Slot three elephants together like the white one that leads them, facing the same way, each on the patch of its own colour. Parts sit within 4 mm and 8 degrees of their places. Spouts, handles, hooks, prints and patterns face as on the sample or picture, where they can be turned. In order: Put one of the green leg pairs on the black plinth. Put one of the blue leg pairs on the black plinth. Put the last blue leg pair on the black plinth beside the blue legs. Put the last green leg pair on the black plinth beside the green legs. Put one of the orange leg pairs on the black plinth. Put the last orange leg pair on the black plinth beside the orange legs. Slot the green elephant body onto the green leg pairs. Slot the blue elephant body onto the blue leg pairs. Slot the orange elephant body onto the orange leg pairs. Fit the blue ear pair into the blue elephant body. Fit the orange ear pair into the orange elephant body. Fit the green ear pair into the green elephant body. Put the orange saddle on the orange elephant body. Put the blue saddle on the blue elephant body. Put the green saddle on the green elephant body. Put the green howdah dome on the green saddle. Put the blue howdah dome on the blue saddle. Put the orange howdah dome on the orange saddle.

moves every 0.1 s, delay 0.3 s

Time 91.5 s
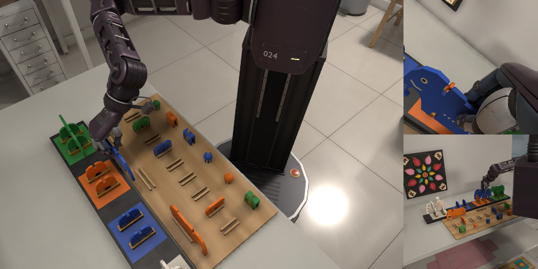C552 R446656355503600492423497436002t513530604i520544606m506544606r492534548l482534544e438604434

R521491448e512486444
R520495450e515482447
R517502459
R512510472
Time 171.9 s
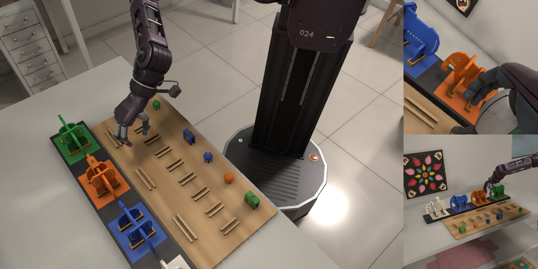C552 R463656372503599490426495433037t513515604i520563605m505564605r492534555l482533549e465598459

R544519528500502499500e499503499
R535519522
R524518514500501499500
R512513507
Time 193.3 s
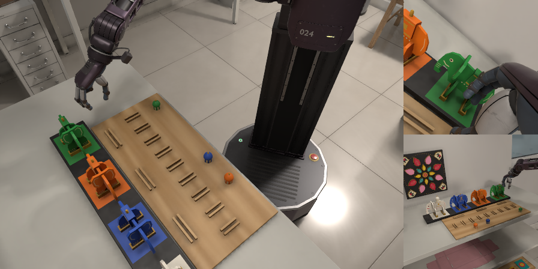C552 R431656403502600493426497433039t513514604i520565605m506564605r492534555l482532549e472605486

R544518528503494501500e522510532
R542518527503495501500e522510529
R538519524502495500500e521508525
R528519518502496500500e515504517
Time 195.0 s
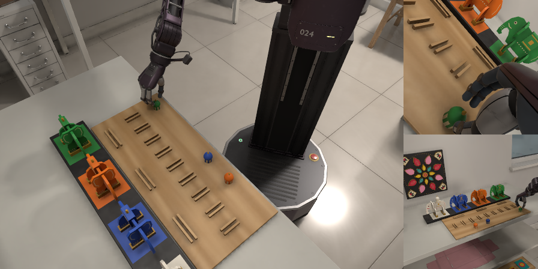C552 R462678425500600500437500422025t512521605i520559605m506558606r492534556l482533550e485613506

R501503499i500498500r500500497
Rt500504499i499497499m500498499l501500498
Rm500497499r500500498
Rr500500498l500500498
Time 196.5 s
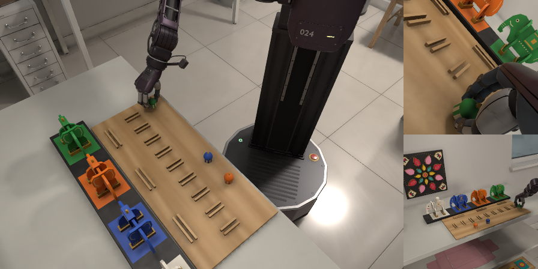C552 R457676421501600500437501423019t513526604i519557605m506556605r491535550l482534545e481611501

R461474472
R461474472
R461474472500500500500
R461474472
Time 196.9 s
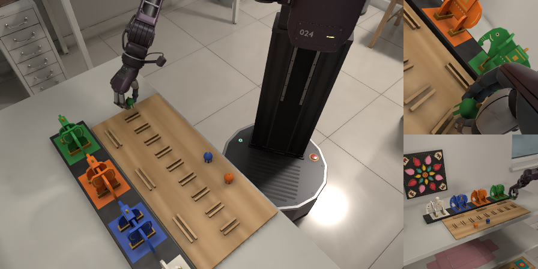C552 R441666410501600501437501422019t513526604i519557605m506556605r491535550l482534545e473605489

R461474472
R461475472
R461477473501500501500
R462481474
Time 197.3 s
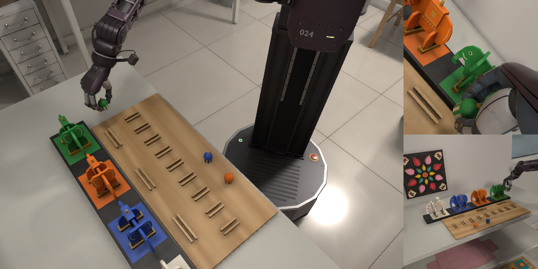C552 R426656399502600501437502422019t513526604i519557605m506556605r491535550l482534545e468600475

R469490478e498489452
R478502485t499503499
R488508492
hold
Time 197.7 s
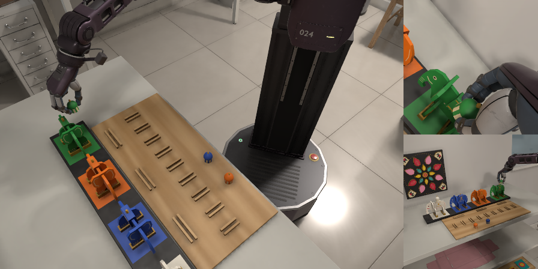C552 R411648388502600501437502422019t513526604i519557605m506556605r491535550l482534545e465595456

hold
hold
hold
hold
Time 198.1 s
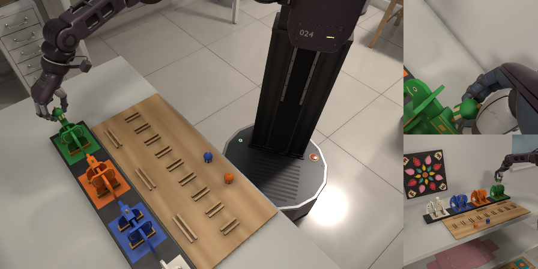C552 R406650385501600502437502422019t512525604i519557605m506556605r491535550l482534545e466595450

R502502502502499501500
R502504503504499503500
R502505502
R502504501
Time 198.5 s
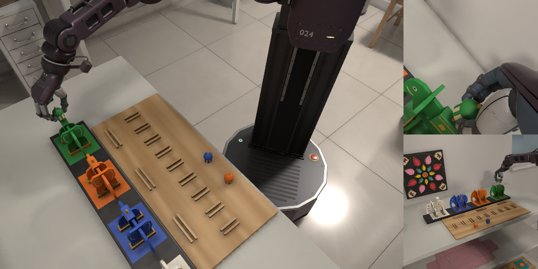C552 R406650385501600502437502422019t512525604i519557605m506556605r491535550l482534545e466595450

R502504501
R502503500
hold
R502500500
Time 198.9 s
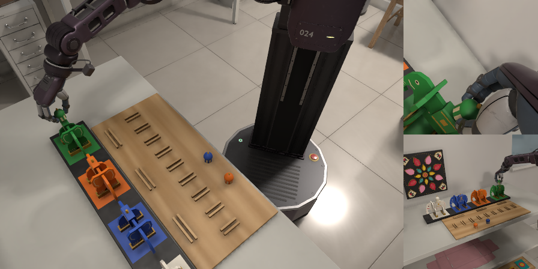C552 R406653386498600505438503422019t512525604i519557605m506556605r491535550l482534545e466596450

hold
Rt501504500i500498500
hold
Rt502511497i500495499m499494498
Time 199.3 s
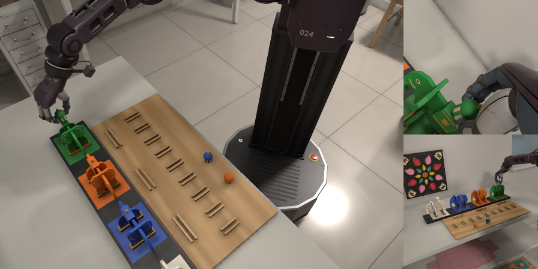C552 R406653386498600505438503422019t512525604i519557605m506556605r491535550l482534545e466596450

Rt503522492i499489497m499489495
Rt504529487i498485495m499485493r500501499l500501499
Rr500501498
R501501500t504528487i498485495m500485494l500501498
R501503500r500501498
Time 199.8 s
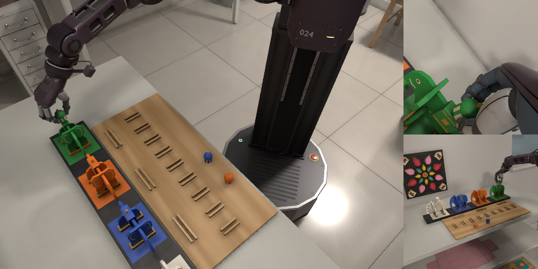C552 R406653386498600505438503422016t512527604i520556605m505555604r491535550l482534545e466596450

R501506501i498484495
R502507501
R502507501
R501506501
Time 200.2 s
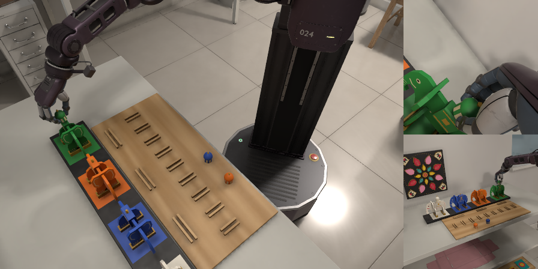C552 R406654386498600505438503422015t513527604i521556605m505555605r491536547l481535543e466596450

R501504501
hold
hold
R501502501t502515495i498492498m500492497
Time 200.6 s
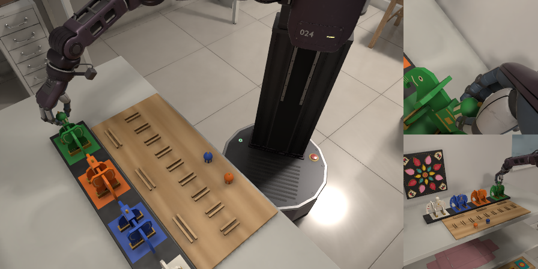C552 R406655386498600505438502422015t513527604i521555605m505555605r491536547l481535543e466597450

R501500501t500501500i500499500m500499500
R501500500500500499500t500498500i500502500m500502500
Rt500496500i500504500m500504500
Rt500489500i500510500m500510500r500500501l500500501
R502496501t500488500i499509500m500510500r500498505l501498504
R502484501t500492500i499504500m500504500r500499503l500499503
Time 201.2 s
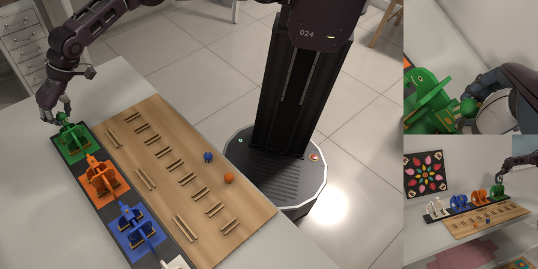C552 R406656386499600505438503422021t513524604i521558605m505557605r491536547l481535543e466597450

R504470500t500497500r500499505l501499504
R516465498r500499504l501499503
R530469496
R544485495499500500500l500499502
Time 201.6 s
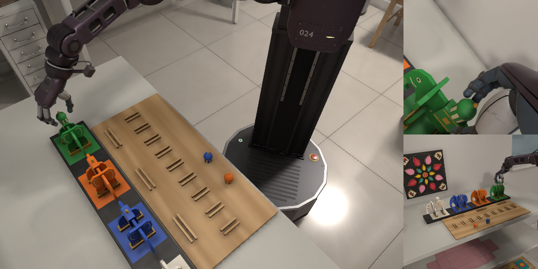C552 R406650386499600505438503422039t513514604i520565605m505565605r491535551l482534546e466595451

R553502494r500500501
R557513493r500500501l500500501
R558517492
R558517492499500499500
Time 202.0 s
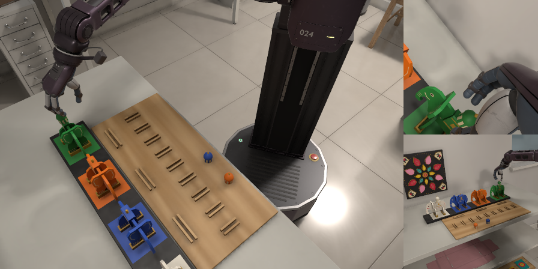C552 R421644385499600504437502422039t513514604i520565605m505564605r492534555l482532550e466595461

R557517492
R557517492
R558517492499500499500
R557517492
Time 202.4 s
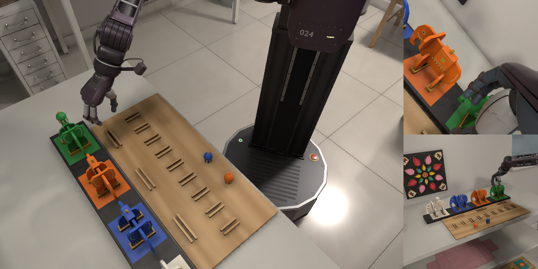C552 R443650382499600503437501422039t513514604i520565605m505564605r492534555l482533550e466597466

R557517492
R557517491e499496475
R557516491499500499500e500495470
R557516492e501496463
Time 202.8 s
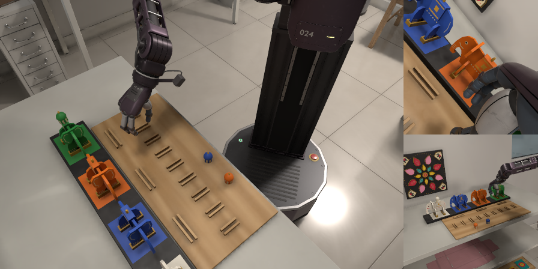C552 R465657379499600502437501422039t513514604i520565605m505564605r492534555l482533550e466598461

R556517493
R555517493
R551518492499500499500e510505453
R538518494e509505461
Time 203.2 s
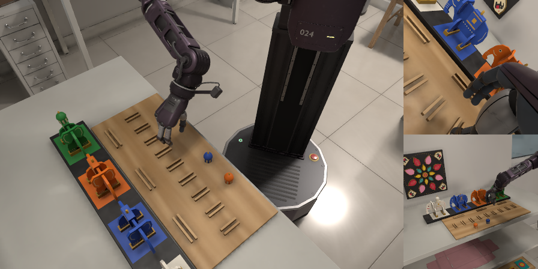C552 R487664376499600501437500422039t513514604i520565605m505564605r492534555l482533550e466596447

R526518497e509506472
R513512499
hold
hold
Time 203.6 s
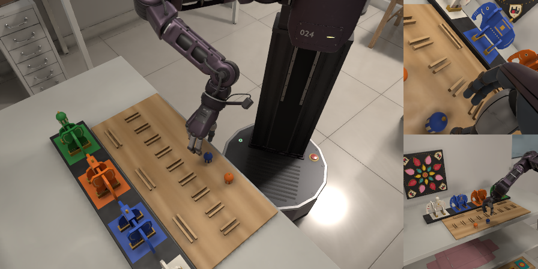C552 R503671374500600500437500422039t513514604i520565605m505564605r492534555l482533550e470598431

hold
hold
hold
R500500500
